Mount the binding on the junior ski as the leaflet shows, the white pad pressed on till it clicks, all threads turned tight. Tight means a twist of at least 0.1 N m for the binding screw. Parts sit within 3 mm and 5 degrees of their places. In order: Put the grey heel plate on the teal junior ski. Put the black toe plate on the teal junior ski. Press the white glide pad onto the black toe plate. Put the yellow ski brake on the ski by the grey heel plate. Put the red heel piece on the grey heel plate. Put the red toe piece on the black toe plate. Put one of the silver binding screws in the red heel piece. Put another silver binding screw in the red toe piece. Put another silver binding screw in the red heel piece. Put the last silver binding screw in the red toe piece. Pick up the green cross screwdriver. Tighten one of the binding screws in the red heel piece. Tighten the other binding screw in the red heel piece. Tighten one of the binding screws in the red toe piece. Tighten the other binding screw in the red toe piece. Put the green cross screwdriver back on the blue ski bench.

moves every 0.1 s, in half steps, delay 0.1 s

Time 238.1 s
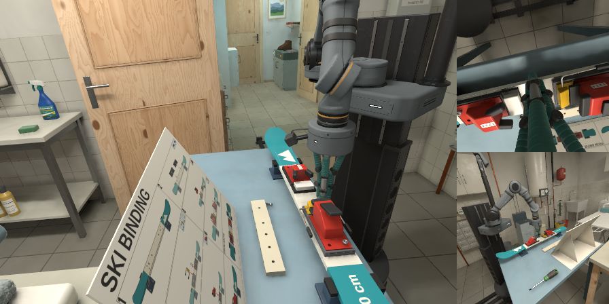C526 R555601386500600499556499417007e562480420

hold
hold
hold
hold
hold
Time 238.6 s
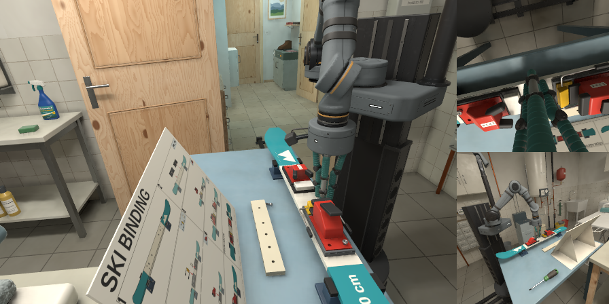C526 R555601386500600499556499417019e562479421

R500482500501502506500
R500464500500504513500
R504456501498508524500
R507460504498514537500
R508468499496516546500
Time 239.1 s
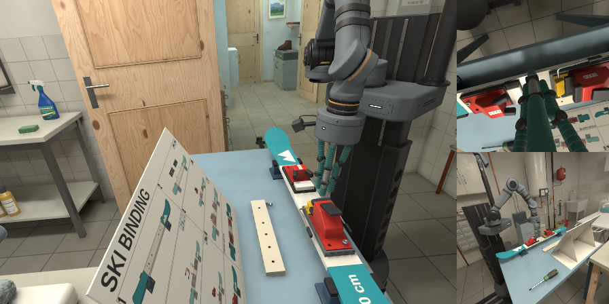C526 R555594387487599499552506415020e567475423

R507476498493516549500
R507484498490514549500
R507490498490514549500
R507494498488514549500
R507496498488512549500
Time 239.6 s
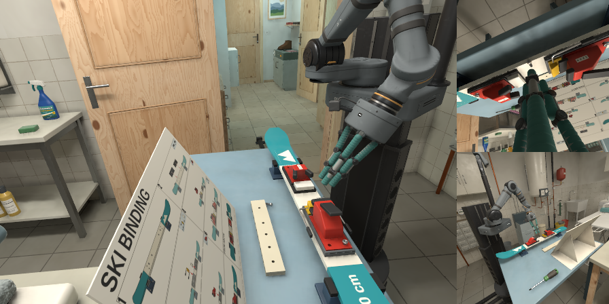C526 R557589387446584497534518407020e586476422

R508496499485512550500e584562468
R511494499483512548500
R510496500483510548500
R510502500483508548500
R510510500485506547500
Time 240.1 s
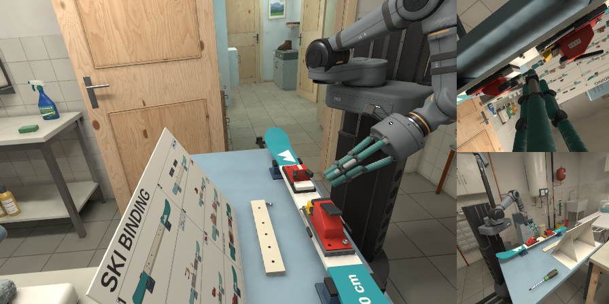C526 R560588386413548494514514402020e612498410

R510520500484504544500
R510532500485504540500
R510542500486502535500
R508550499486502533500
R506554499489500529500
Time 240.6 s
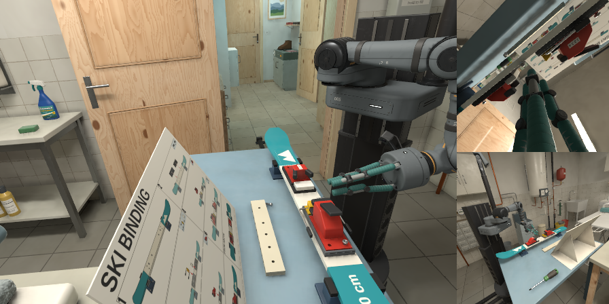C526 R563595386401516494507505400020e626523402

R494544501492500522500
R486528501495498512500
R489514501497498503500
Re494506508
R500500500
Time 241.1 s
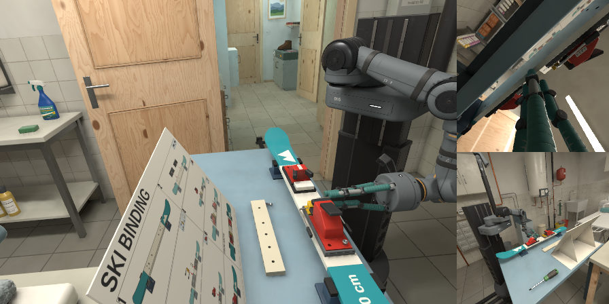C526 R561604387400500494506500400020e628546399

hold
R497500500500500500497
R491500498500502500500
R485500496500504500500
R483500496
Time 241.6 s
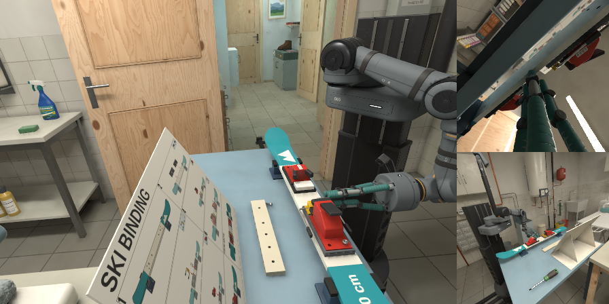C526 R560604386400501495505500400017e627545399

R487502497
R493500499
hold
R499500502
R499500502500502500483
hold
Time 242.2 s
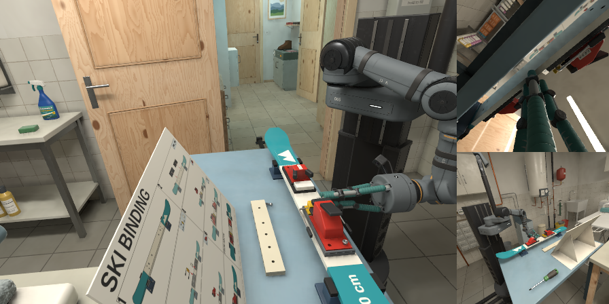C526 R558604386400501495505500400017e625545398

hold
hold
hold
hold
hold
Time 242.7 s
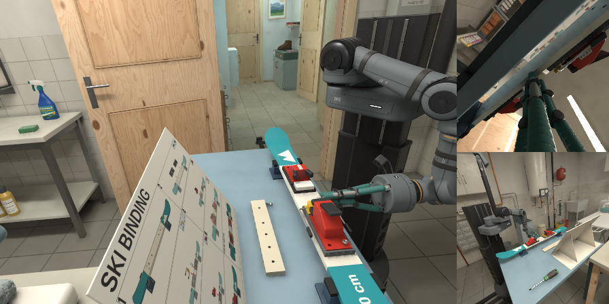C526 R558604386400501496504500400010e625545398

hold
R501478498
R503454500
R502426501
R502406501499500502500
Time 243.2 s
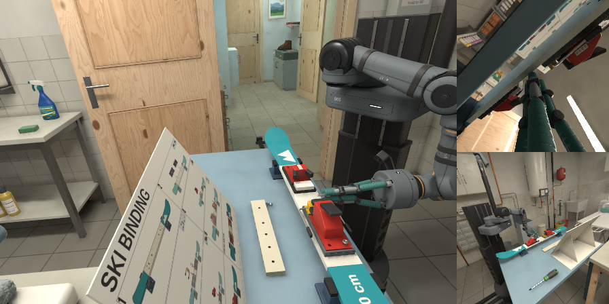C526 R558599386400502496504500400009e625540398

R500396497497500500500
R498398493495502496500
R493416481489504485500
R489440470482504475500e448396525
R486464460478506464500e436406530
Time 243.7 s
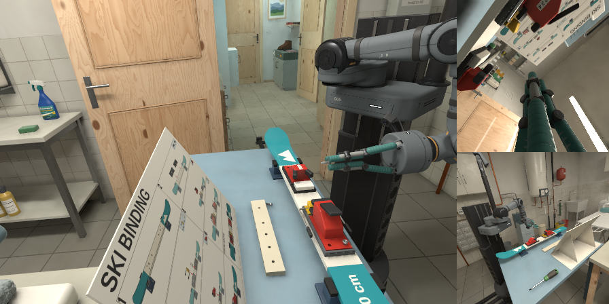C526 R557574384400509496503495400009e621511400

R485482456473510457500e429416532
R484494450471512453500
R485504449473514451500
R485506449474518450500
R485506449475522448500
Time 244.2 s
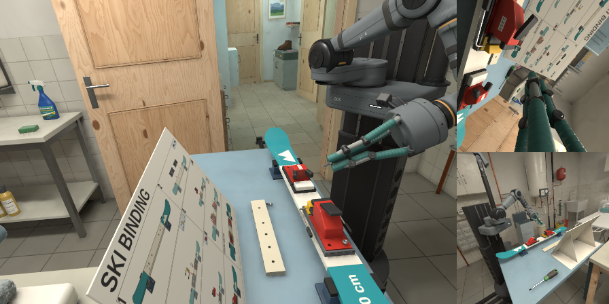C526 R553569371414550500484472405009e599488408

R485506449477524450500
R485506449478524451500
R487504450480526452500
R487504450483528452500
R490504450487530453500
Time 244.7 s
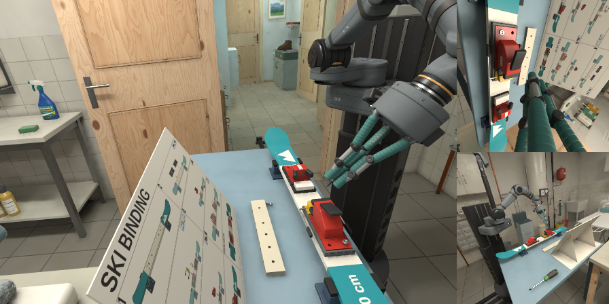C526 R549570359441581504452469418009e585484408

R490506450490532453500
R490508450493534452500
R490510453496534455500
R490532458498530459500
R492556465498526467500
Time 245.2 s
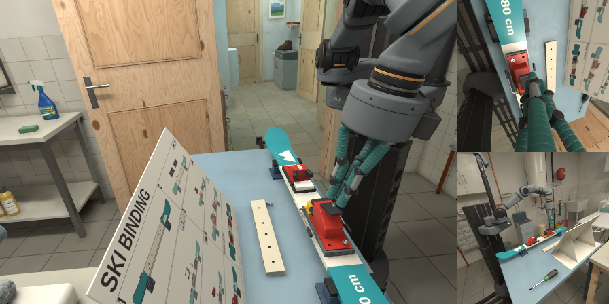C526 R546571345483598508420491440009e569490396

R497574482500516482500
R500580500
R501566514
R500544518e490516515
R501520511
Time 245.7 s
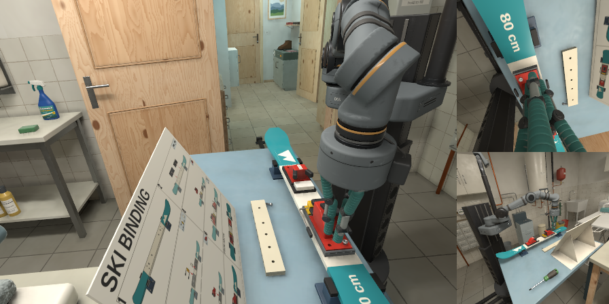C526 R545589342499600509413504451009e562503390

hold
R502502501
hold
hold
R499506504
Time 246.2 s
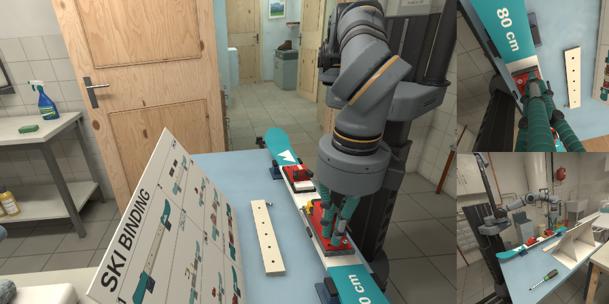C526 R545591343499600509413504450009e561505392

R501512506
R502516504
R500514503
R499514502
R500514500
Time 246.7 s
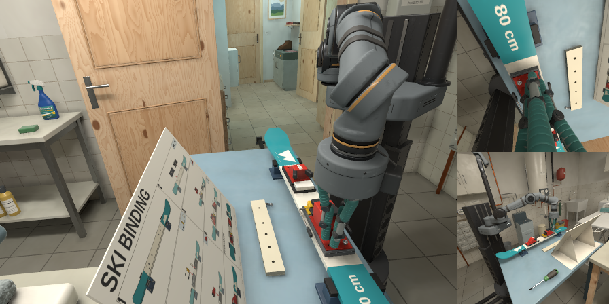C526 R545594344499600509413504450009e561506392

R500510500
hold
hold
hold
R500500500500500500510
R500500500500500500506
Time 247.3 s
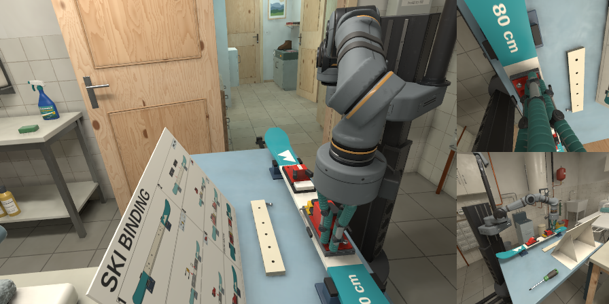C526 R545596344500600509413504450009e561507392

hold
hold
hold
hold
R499480494
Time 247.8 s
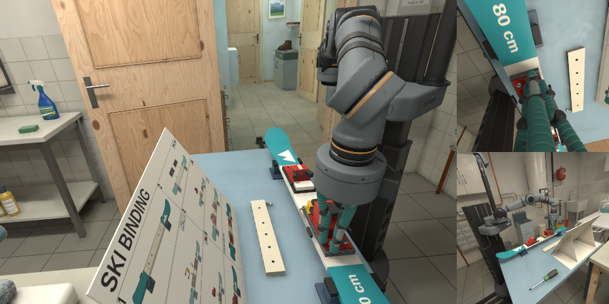C526 R545596344500600509413504450016e561507392

R499458489
R501436483
R503422481500500500503
R494412498
R483416520497498503511
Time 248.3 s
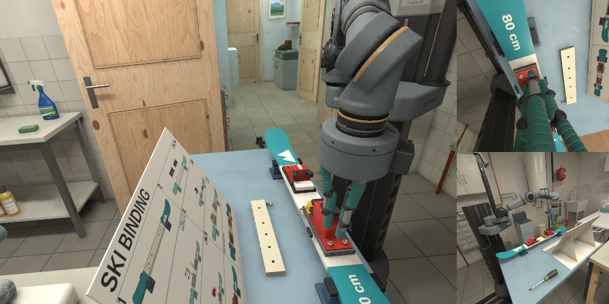C526 R545581341500600508413504450019e562502390

R464444553494498508500
R449476580490498510514
R445494592490496510500e471448611
R446498590490496510513
R447500586490496510500
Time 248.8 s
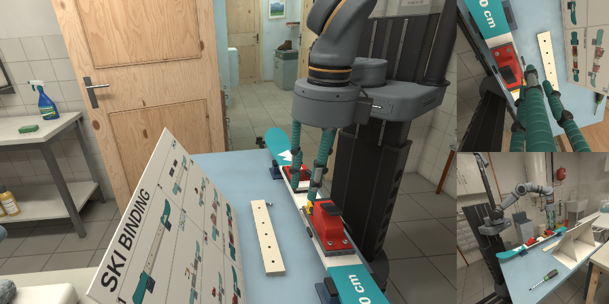C526 R533571358491600500415492448037e558485410

R446500587490496510514
R444504589490498510500
R446510587490498510511
R454536574491498508500
R466562557494498508500
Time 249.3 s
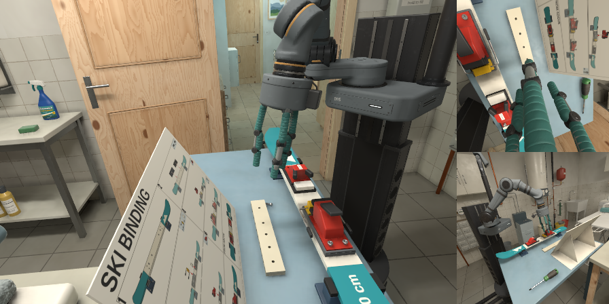C526 R519573382481598489418478447059e554476436

R480586533496498505500
R491598514
R497598503
R500586500e488556480
R500566500
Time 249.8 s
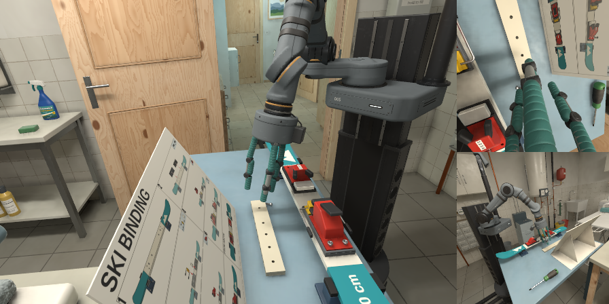C526 R515597388479597486419475447059e550484438

R500544500
R500522500
hold
hold
hold
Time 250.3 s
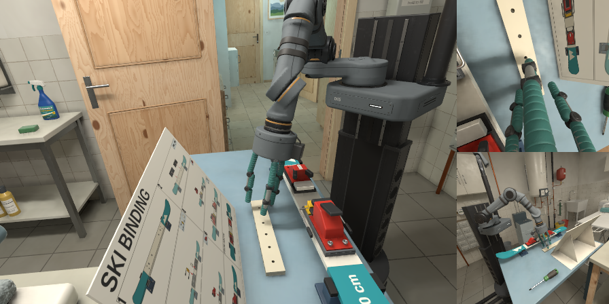C526 R515605388479597486419475447059e548492435

R500510500
R500520500499500502500
R500522500
R499516502
R501510506
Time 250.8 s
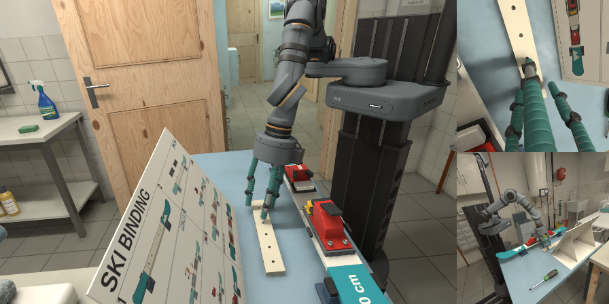C526 R515609388478597486419474447059e548494434

R504504511
R508500512
R512500510
R514500509
R511500512
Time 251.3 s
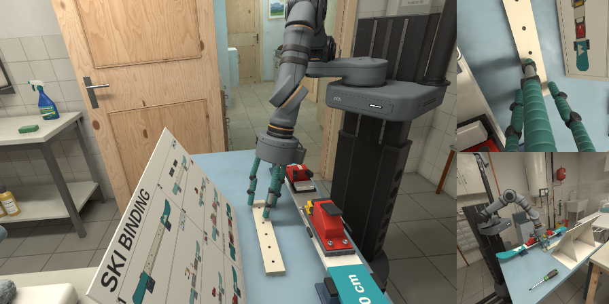C526 R517610391478596485419474447059e550494436

R511500515
R510498513
R505490504
R500480497
R497470497
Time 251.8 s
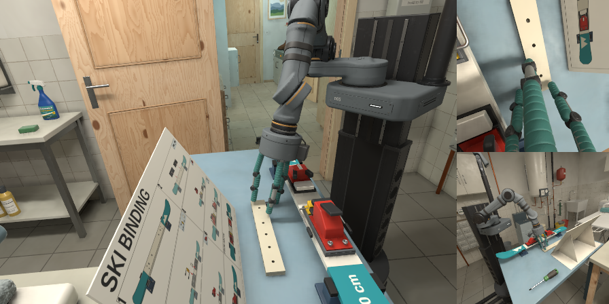C526 R519608393478596485419474447059e551492438

R498468499
R500478500
hold
hold
hold
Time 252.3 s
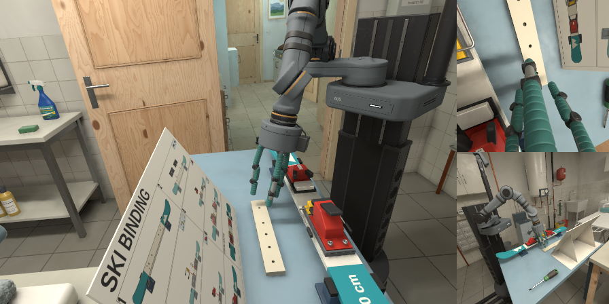C526 R519603393478596486419474447059e551488439

R503504505502510494492
R508510512504522485479
R510514516505530481500
R509514518507534479474
R512512517507536479500
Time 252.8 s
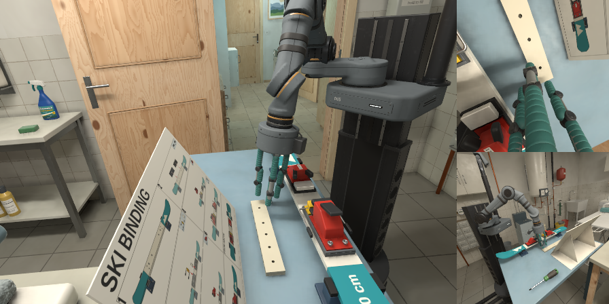C526 R520605396487599492409484461040e549489438

R512512517508534481483
R510512516508530484500
R507510511507522488500
R503504505504512495500
R502500504501504498500
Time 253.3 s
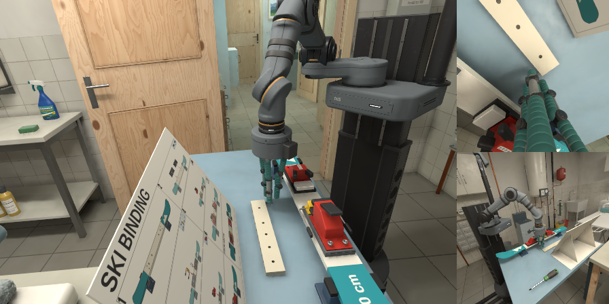C526 R523608399500600500401500486019e543492435

hold
hold
R498502499
hold
R500506500
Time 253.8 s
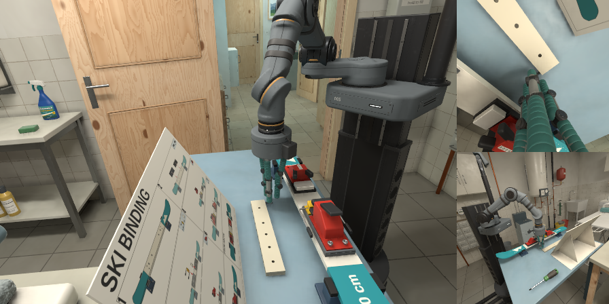C526 R523608399501600501401501487019e543492434

R500516500499500502500
R500524500
R500524500
R500516500
hold
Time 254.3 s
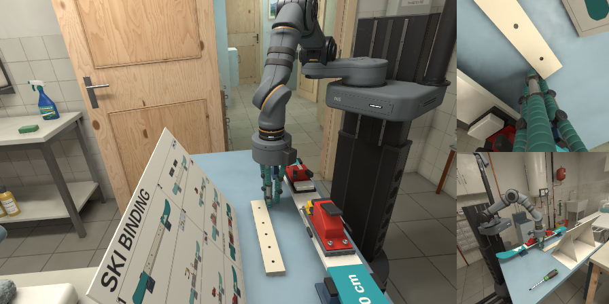C526 R523613400500600500401500487019e543495433

hold
R500502500500500500481
hold
hold
hold
hold
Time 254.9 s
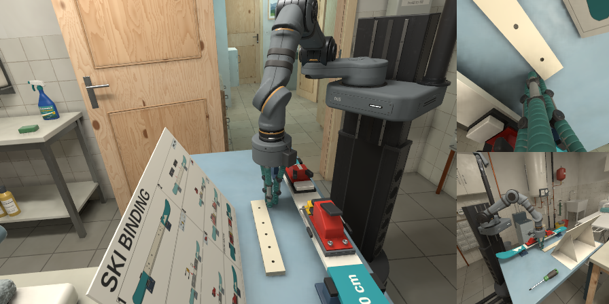C526 R523613400500600500401500487009e542495433

hold
hold
hold
R500478500
R501454498
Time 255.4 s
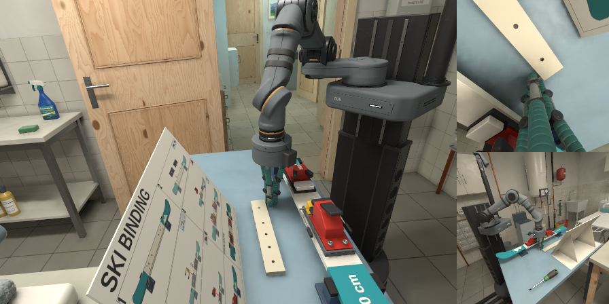C526 R523613400500600500401500487006e542495433

R505430497e516460521
R512414495
R516404493500502500500
R523404488
R542414480501502498500
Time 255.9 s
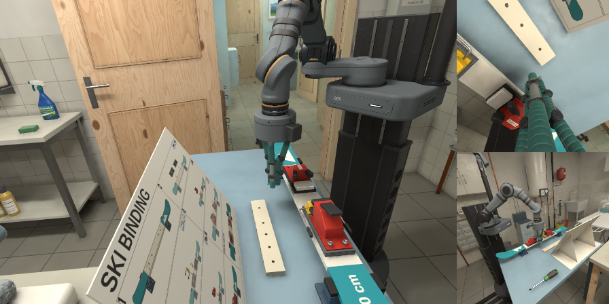C526 R526591398499600499401499488006e549480440

R561432473503504500500
R581460465503504500500
R590488460501504498500
R587524463501504498500
R574552470501504498500
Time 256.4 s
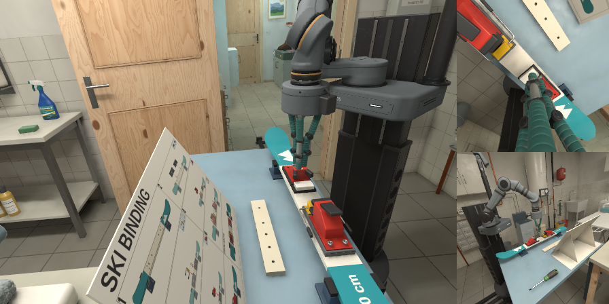C526 R542579391499600500400499491006e559474438

R551570480
R529574487498502499500
R515562494e503538481
R507544498e499534492
R500522500e498518496
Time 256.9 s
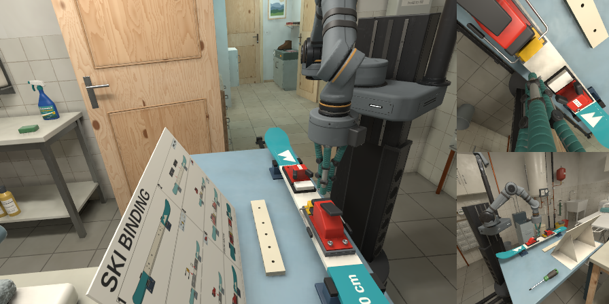C526 R555597386500600501400500493006e563484428

hold
R500502500
hold
hold
R499504502
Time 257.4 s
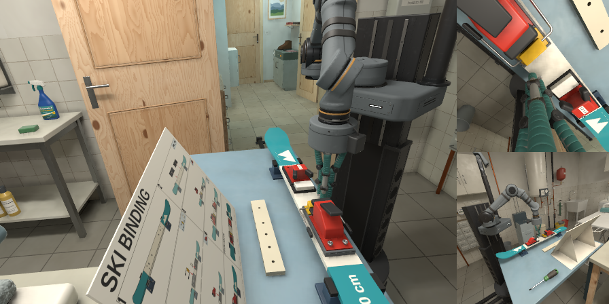C526 R555599386500600500400500493006e563485428

R499510502
R499512502499502502500
R499510502
hold
hold
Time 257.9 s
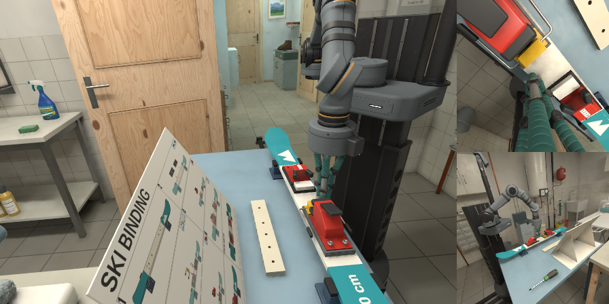C526 R555601386499600500400499494006e563486428

hold
R501500498500500500513
hold
hold
hold
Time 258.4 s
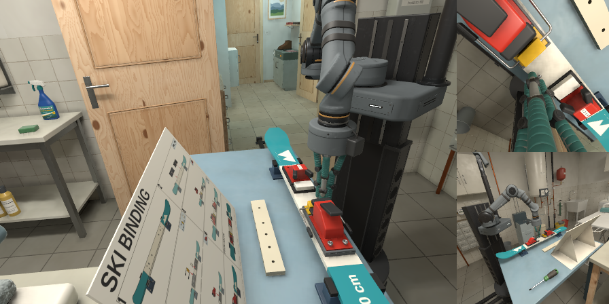C526 R555601386499600500400499494015e563486428

hold
R498502499
hold
hold
hold
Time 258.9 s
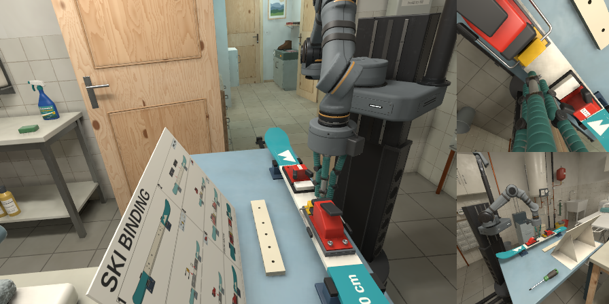C526 R555601386499600500400499494019e563486428

hold
R500482500500494503500
R501462498500488510500
R504456501501476524500
R506462502503464537500
R508470499507456545500
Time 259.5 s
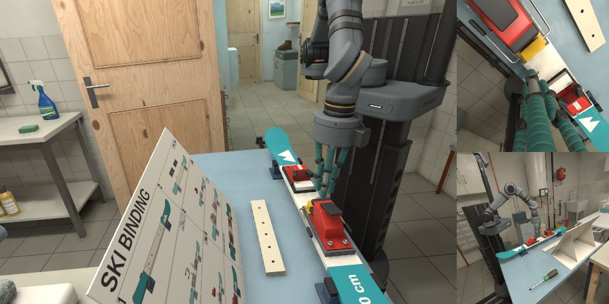C526 R555594386487599499403487481020e571480430

R506476499512454549500
R506482499515454551500
R507490501518456551500
R508494499522458552500
R508496499526460553500
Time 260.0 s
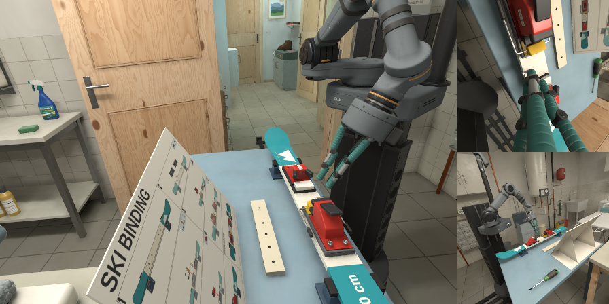C526 R557589387447585497432456441020e589482425

R508496499529464553500
R508494499531466554500
R508494499535470555500e582574454
R510498500539474553500
R512508502539478550500
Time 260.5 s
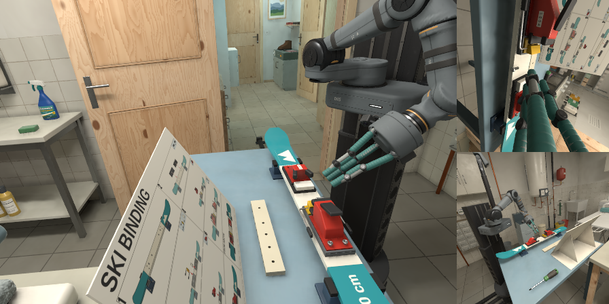C526 R559587386417556495474454415020e606495415

R510520500537482549500
R510534500535486545500
R509544502533490538500
R507552501530494536500
R506554499529496531500
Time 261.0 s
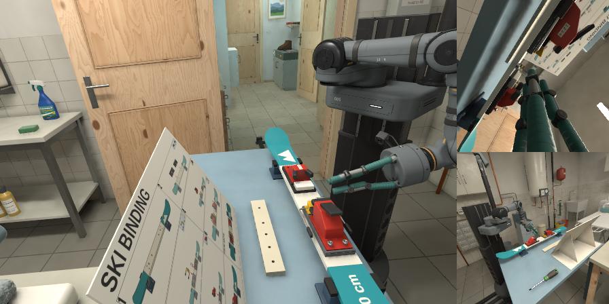C526 R562595387401516494503485401020e628530400

R497544500521496522500
R487528500513498513500
R486514501506498505500
hold
hold
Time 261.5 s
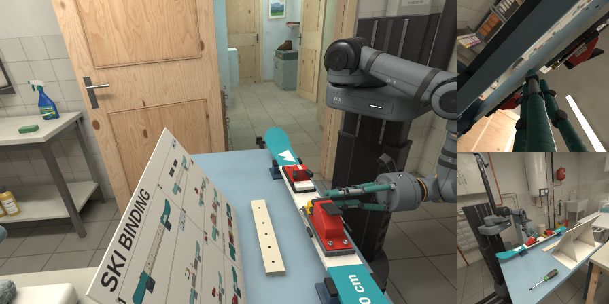C526 R561604387400500494506500400020e630545397

hold
R493500499500502500497
R486500499500506500500
R484500500
R489500501
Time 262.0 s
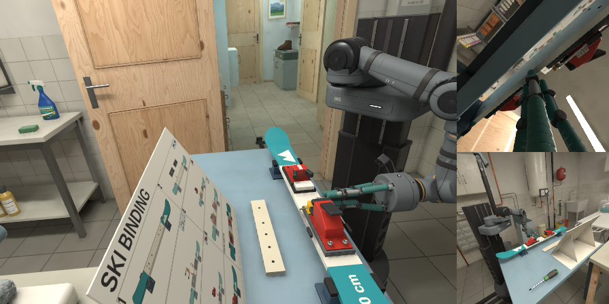C526 R559604386400501496504500400017e627545396

R494500501
hold
hold
R500500500500500500483
hold
hold
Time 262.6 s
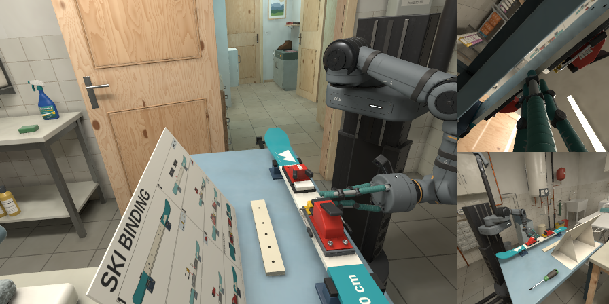C526 R558604386400501496504500400016e627545396

hold
hold
hold
hold
hold
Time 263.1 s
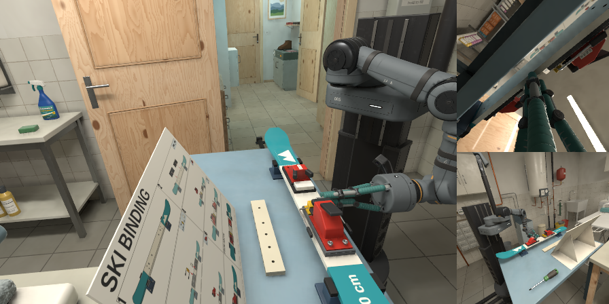C526 R558604387400501496504500400010e627545396

R501478498
R503454500497500497500
R498438509486500489500
R489432519476502482500
R485432524469504474500
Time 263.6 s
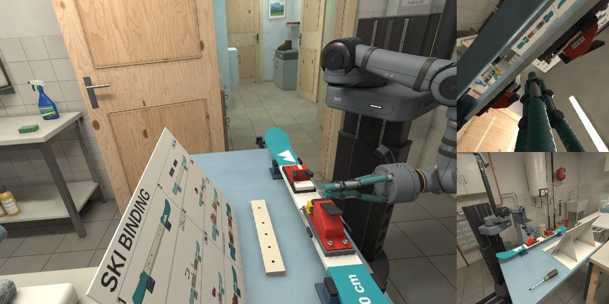C526 R558594387400507495504493400010e625527399

R485436527465508471500
R484444531460512467500e441376565
R482454534458514463500e432384576
R479468537455518460500e427392582
R479482537452524455500
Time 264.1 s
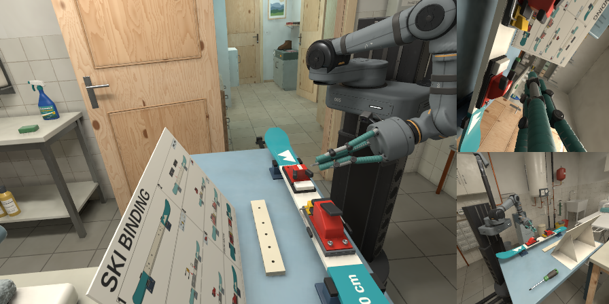C526 R553579396407536495489459410010e609494418

R478494542450530451500
R479502545452536448500
R479504545455540447500
R480504543458544447500
R481504542462546448500
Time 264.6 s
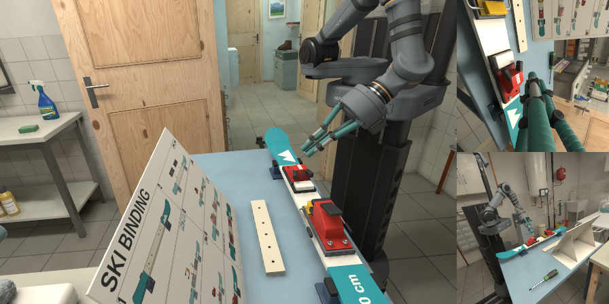C526 R548578407431573496440441446009e587473442

R480506543468550448500
R481508544474552447500
R481512542477554447500
R481522542482558449500
R481530542488558451500
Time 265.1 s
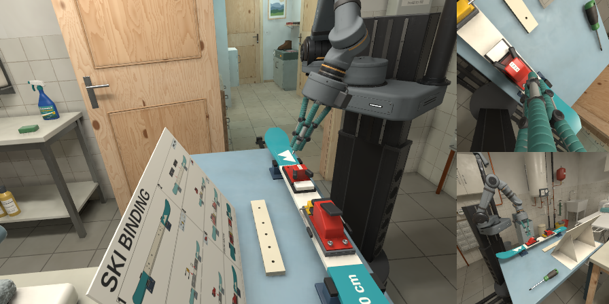C526 R543579418467594497406467493009e573465458

R484536531492550457500e435516509
R488540521495540465500e442528498
R495538506499524479500
R499532492499508492500
R502520488
